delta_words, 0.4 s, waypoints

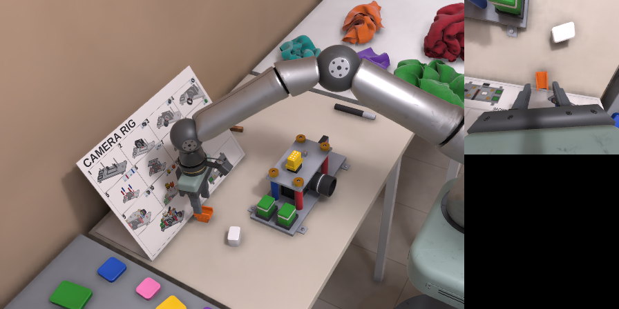R -181 999 917, 0 100 0, -31 0 -95, 44. Base. Camera 1063, -7 68 73, 99 10 0

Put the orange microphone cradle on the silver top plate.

R down 39 cw 1 B500500500
